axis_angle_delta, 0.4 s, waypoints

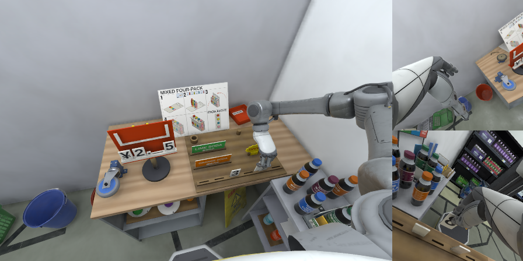R 430 -383 988, -13 0 -99, -99 2 13, 0, tips 17 43 135, 26 57 136, 7 60 135, -11 59 132. L 419 530 1415, 0 0 -100, -100 0 0, 104, tips 9 10 133, 25 -112 135, 7 -113 135, -11 -113 131. Base. Head -12 48. Camera 132 -16 1608, 65 -14 -75, -21 -98 0

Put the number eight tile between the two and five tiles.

right position: 1.2 6.3 1.8; rotation: 0.07 0.06 -1.00 24.7; thumb: 0.3 2.1 -0.8; index: -0.3 -1.3 -0.5; middle: 0.0 -0.4 -0.2; ring: 0.0 -0.2 0.0
left position: -0.1 0.0 0.0; rotation: 0.28 -0.94 -0.21 0.1
base: 0.0 0.0 0.0
